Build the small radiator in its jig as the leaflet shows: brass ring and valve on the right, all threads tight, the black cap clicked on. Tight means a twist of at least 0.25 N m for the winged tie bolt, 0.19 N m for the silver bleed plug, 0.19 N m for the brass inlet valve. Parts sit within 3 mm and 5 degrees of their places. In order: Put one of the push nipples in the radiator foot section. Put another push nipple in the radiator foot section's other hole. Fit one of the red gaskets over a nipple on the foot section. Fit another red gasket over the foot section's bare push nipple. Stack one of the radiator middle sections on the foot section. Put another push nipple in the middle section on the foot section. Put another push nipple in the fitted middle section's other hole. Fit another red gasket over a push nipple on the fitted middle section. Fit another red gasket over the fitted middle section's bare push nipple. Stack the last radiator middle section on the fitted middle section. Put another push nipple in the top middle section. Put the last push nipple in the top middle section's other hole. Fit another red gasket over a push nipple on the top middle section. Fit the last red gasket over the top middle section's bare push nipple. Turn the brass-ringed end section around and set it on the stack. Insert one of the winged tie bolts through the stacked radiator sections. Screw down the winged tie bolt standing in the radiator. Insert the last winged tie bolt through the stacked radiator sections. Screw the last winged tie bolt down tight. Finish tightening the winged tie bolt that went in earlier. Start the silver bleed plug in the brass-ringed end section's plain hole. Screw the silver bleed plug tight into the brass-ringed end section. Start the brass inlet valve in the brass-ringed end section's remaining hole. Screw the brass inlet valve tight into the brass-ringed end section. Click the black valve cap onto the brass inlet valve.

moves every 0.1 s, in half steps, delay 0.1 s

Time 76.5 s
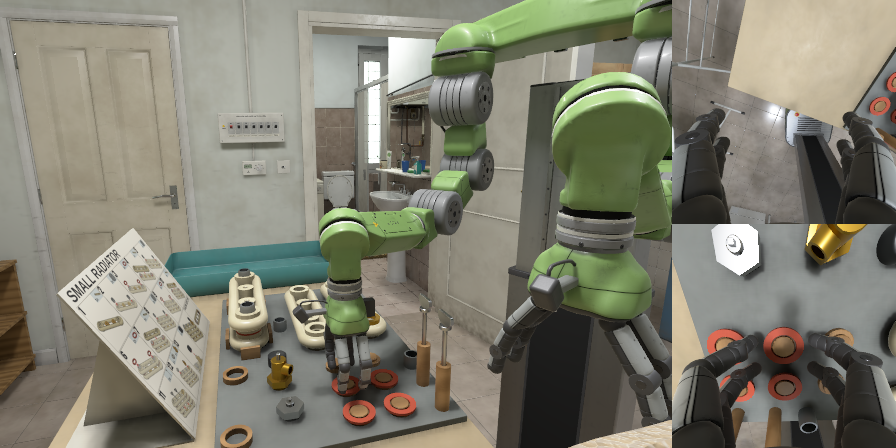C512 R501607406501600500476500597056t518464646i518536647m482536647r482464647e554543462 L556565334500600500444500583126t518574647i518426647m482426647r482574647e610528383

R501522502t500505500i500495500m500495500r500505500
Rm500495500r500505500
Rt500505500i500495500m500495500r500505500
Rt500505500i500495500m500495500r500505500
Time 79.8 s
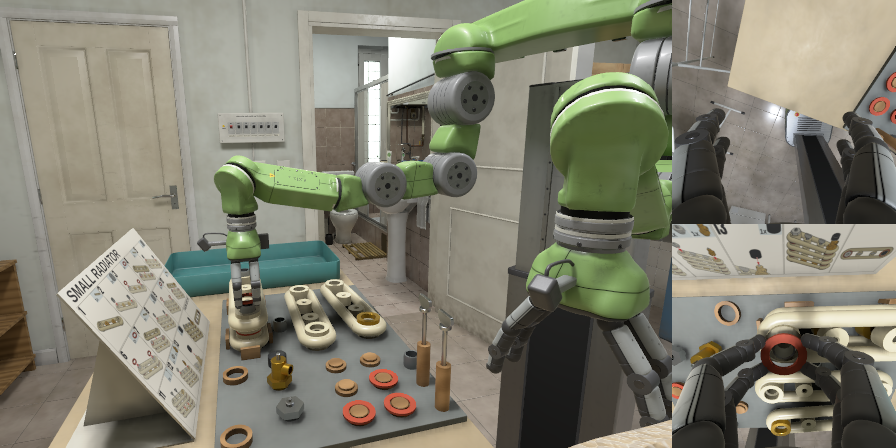C512 R449584446500600500476500597037t519473646i518526646m482526646r482474646e524527467 L556565334500600500444500583126t518574647i518426647m482426647r482574647e610528384

Ri501492498m501493498r501508498
Rt500504499i501493499m501494499r501507499
Rt500506499i501491498m501492498r501509498
R503506500t500509498i501486496m501487497r501514496
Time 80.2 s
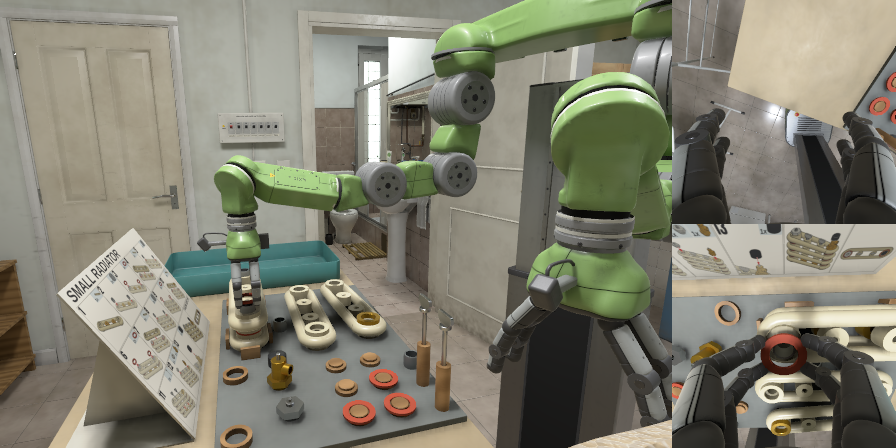C512 R449584446500600500476500597038t519473646i518527646m482527646r482473646e524527467 L556565334500600500444500583126t518574647i518426647m482426647r482574647e610528383

R500518500t500510497i501485495m501485496r501516495
R500526500t499505499i501491498m501492498r501509498
R501526502t499504499i501492498m501493498r501508498
R503518500i501493499m501494499r501507499
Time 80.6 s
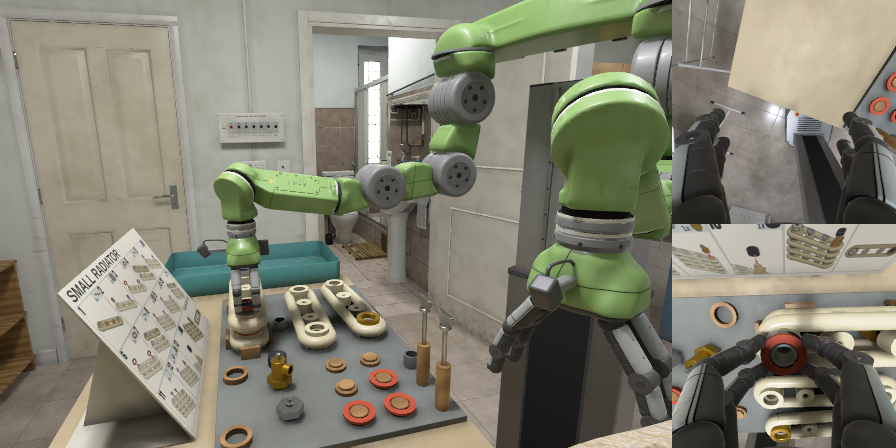C512 R449589446500600500476500597037t519473646i518526646m482526646r482474646e523529467 L556565334500600500444500583126t518574647i518426647m482426647r482574647e610528383

Ri501493499m501494499r501507499
Ri501494499m501494499r501507499
R503498500t500504499i501493498m501494499r501507498
Ri501493498m501494499r501507498
Rt500502499i500497499m500497499r500503499
R503500500t499500500i500500501m500499500r500500501
Rt500499500i500501500m500501500r500499500
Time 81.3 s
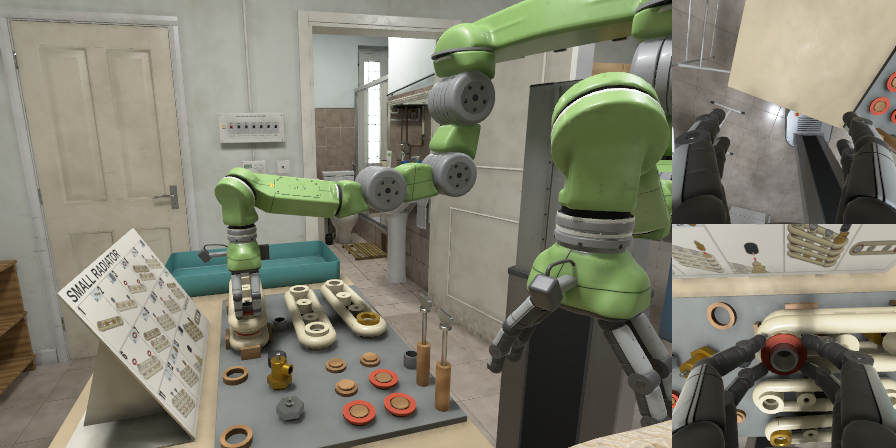C512 R449590446500600500476500597039t519473646i518527646m482527646r482473646e524530467 L556565334500600500444500583126t518574647i518426647m482426647r482574647e610528383

R503500500t500498500i500501500m500502500r500499500
Rt500498500i500502500m500502500r500498500
Rt500497500i500503500m500503500r500497500
Rt500494500i500507500m500507500r500492500
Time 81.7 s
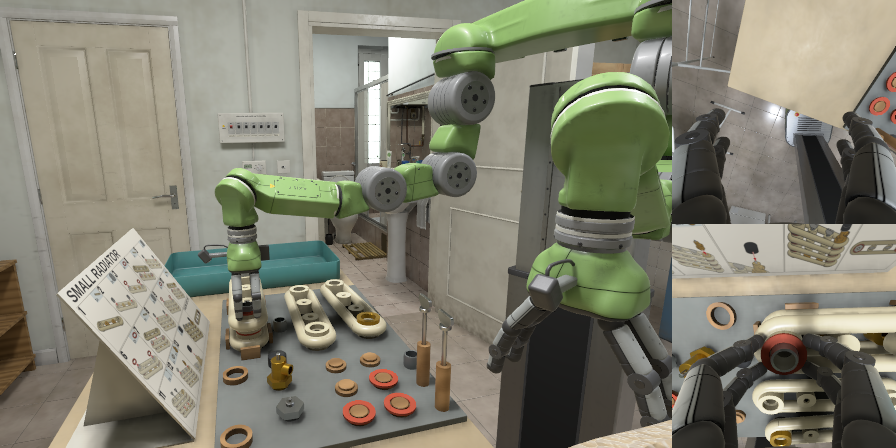C512 R449591446500600500476500597043t518470646i518529647m482529646r482471647e524530467 L556565334500600500444500583126t518574647i518426647m482426647r482574647e610528383

Rt500495500m500506500r500494500
Ri500504500m500504500
Rr500499500
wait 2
R504472499t500499500i500501500m500501500r500499500
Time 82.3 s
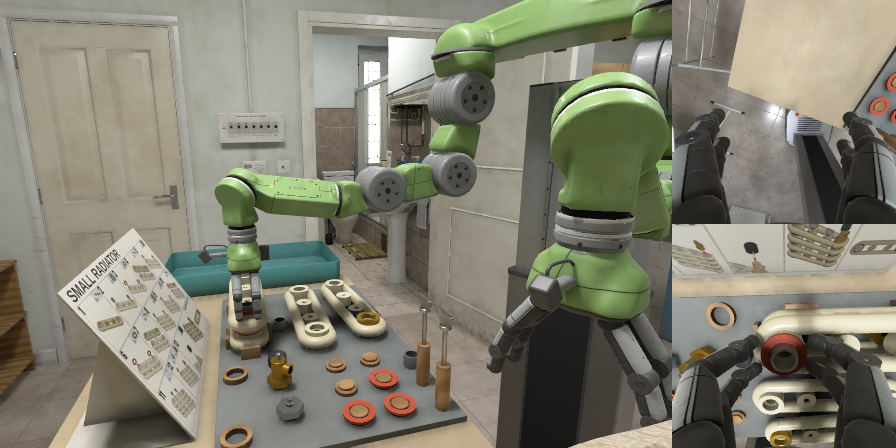C512 R449591446500600500476500597054t518465646i518535647m482535646r482465647e524530467 L556565334500600500444500583126t518574647i518426647m482426647r482574647e610528383

R510448493
R534446468
R560464443
R577484423
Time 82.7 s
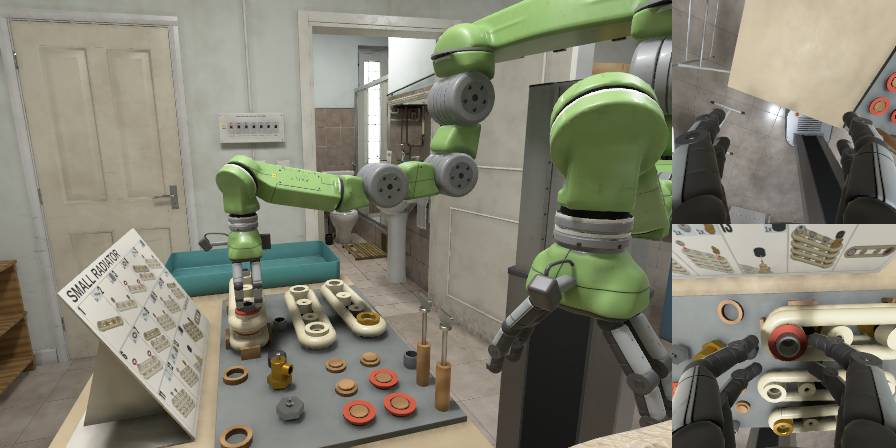C512 R452583443500600500476500597055t518464646i518535646m482535646r482465647e526528467 L556565334500600500444500583126t518574647i518426647m482426647r482574647e610528383

R586502414
R589518412
R588526413
R586532414
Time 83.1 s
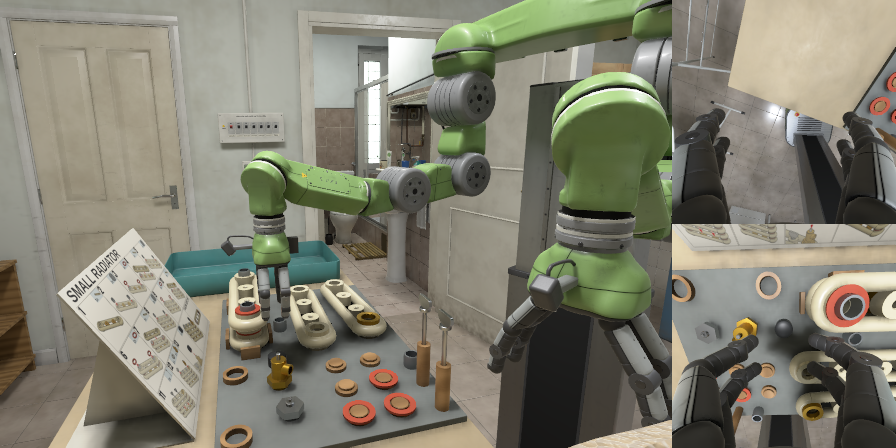C512 R468583426499600500476500597055t518464646i518535646m482535646r482464647e537531462 L556565334500600500444500583126t518574647i518426647m482426647r482574647e610528383

R586534417
R586536417
R586538417
R584540418
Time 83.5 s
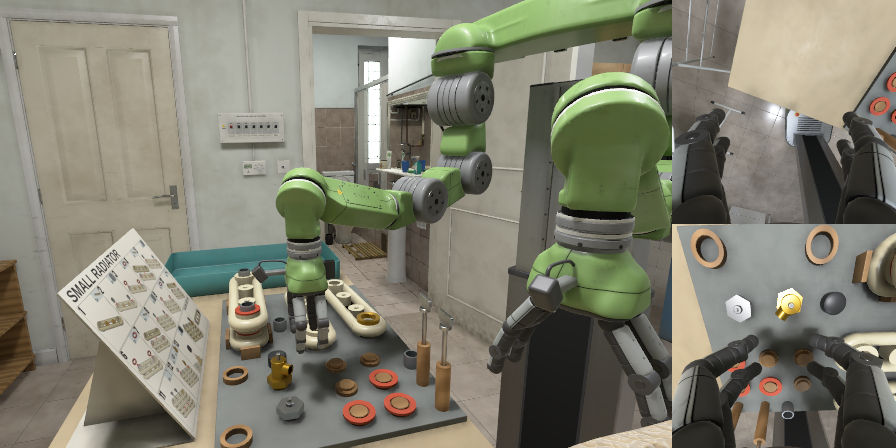C512 R486590408500600500476500597055t518464646i518535646m482535646r482464647e545536458 L556565334500600500444500583126t518574647i518426647m482426647r482574647e610528383

R579540421
R567536432
R554530449
R532516472
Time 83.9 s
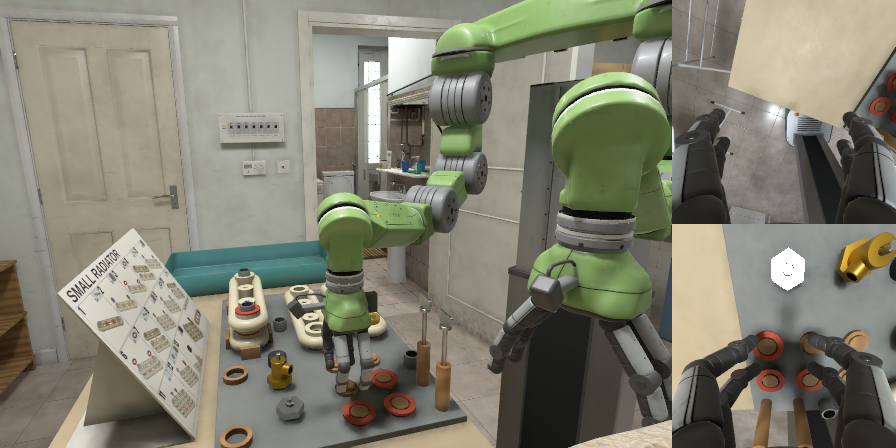C512 R502598392500600501476499597055t518464646i518535646m482535646r482464647e550540453 L556565334500600500444500583126t518574647i518426647m482426647r482574647e610528383

hold
hold
hold
hold
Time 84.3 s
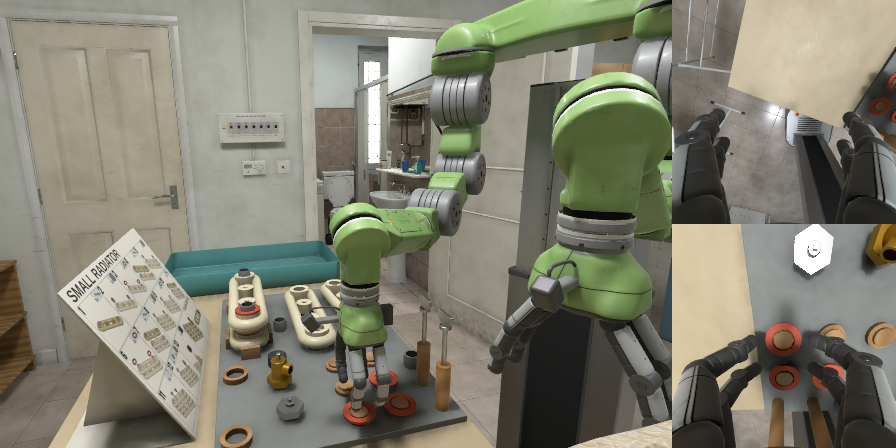C512 R506600388500600500476500597055t518464646i518535646m482535646r482464647e551541452 L556565334500600500444500583126t518574647i518426647m482426647r482574647e610528383

hold
hold
hold
R501500502
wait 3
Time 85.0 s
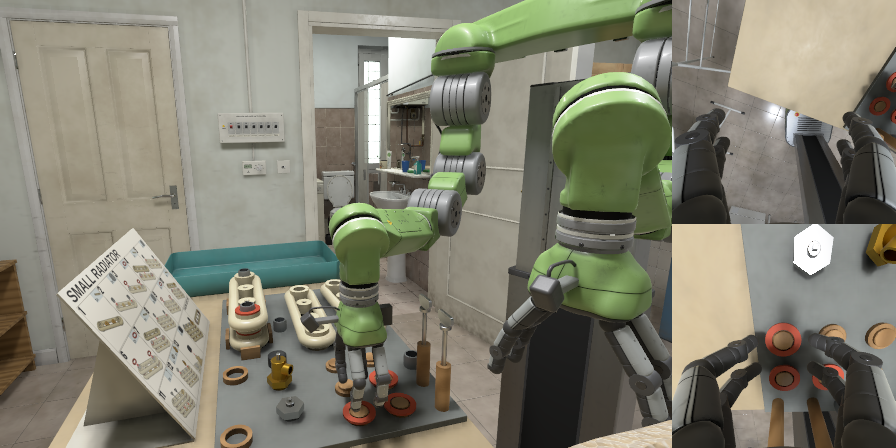C512 R506600388500600500476500597055t518464646i518535646m482535646r482464647e551541452 L556565334500600500444500583126t518574647i518426647m482426647r482574647e610528383

R498522501e497500495
R497544500
R498548501
R498536501t500502500i500497500m500497500r500503500
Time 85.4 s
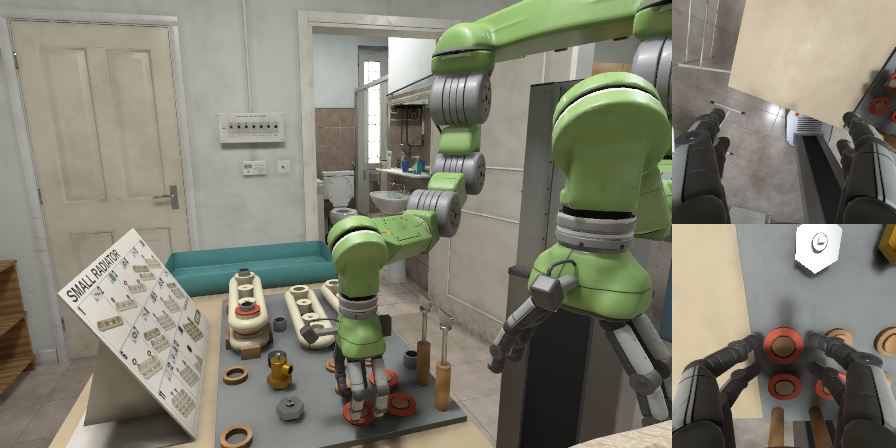C512 R506606388500600500476500597055t518464646i518535646m482535646r482464647e550542451 L556565334500600500444500583126t518574647i518426647m482426647r482574647e610528383

R501522502t500504500i500495500m500495500r500505500
Rr500505500
R501500502t500504500i500495500m500495500r500505500
Rt500504500i500495500m500495500r500505500
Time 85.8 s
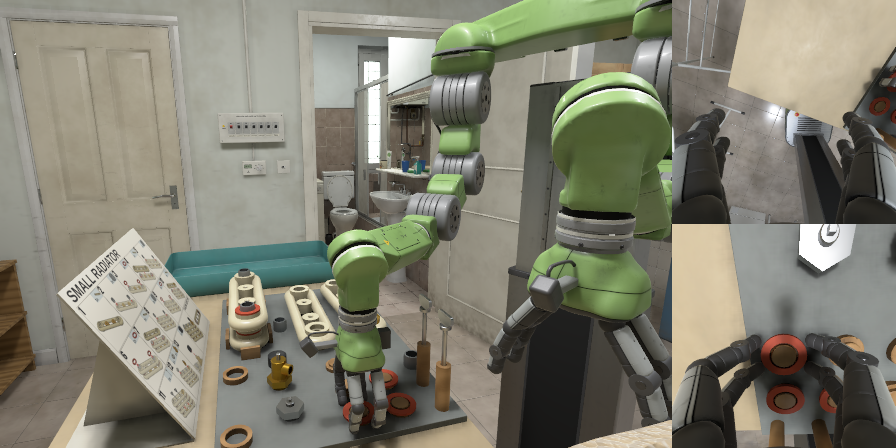C512 R505610388500600500476500597048t518468646i518531647m482531646r482469647e550544451 L556565334500600500444500583126t518574647i518426647m482426647r482574647e610528383

Rt500504500r500504500
Rt500501501i500499500m500499500r500501500
R501496502t500505499i500491498m500491498r500510498
R502484503t500512497i500480494m500480494r500521494
R499470508t500517494i500474491m500474491r500527490
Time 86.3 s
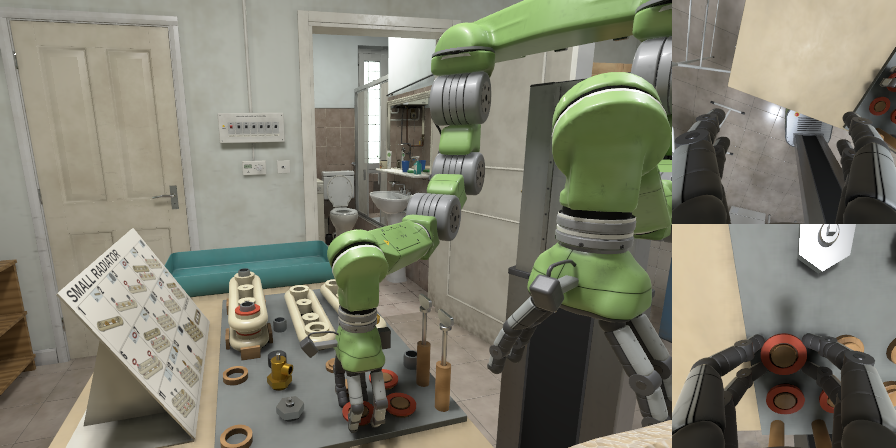C512 R505610388500600500476500597038t519472646i518527646m482527646r482472647e550544451 L556565334500600500444500583126t518574647i518426647m482426647r482574647e610528383

R484454529t500513496i500480493m500480493r500523492
R468444555t499506498i500490497m500490497r500513496
R454442580t499504499i500492498m500492498r500510497
R443444600t499504499m500492498
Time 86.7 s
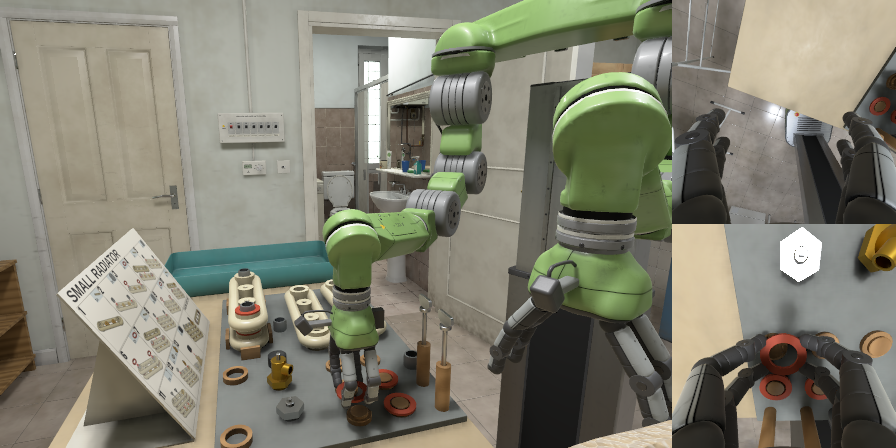C512 R501600395500600499476501597036t519474646i518526646m482526646r482473646e550541457 L556565334500600500444500583126t518574647i518426647m482426647r482574647e610528383

R438450609t500505499i500490498m500490498r500512497
R436454610t500507498i500488497m500489497r500514496
R436458610m500488497
R434460611
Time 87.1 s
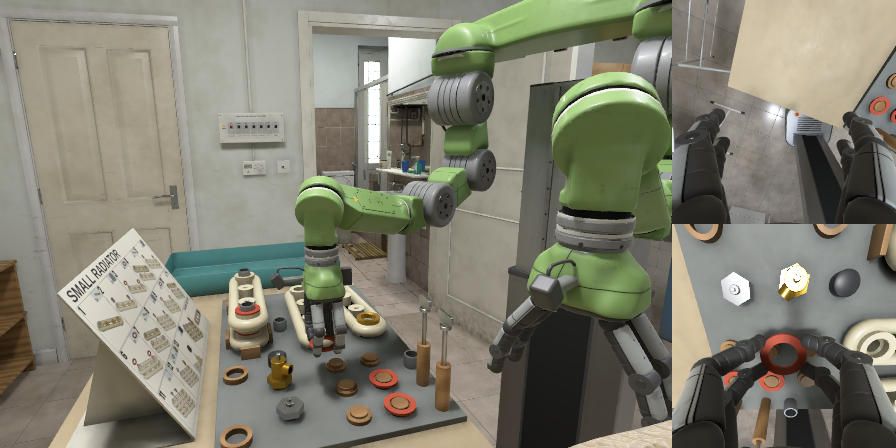C512 R488590417500600499476501597036t519473646i518526646m482526646r482473646e549537465 L556565334500600500444500583126t518574647i518426647m482426647r482574647e610528383

R434464611m500489497
R434468614
R434470614
R434472614
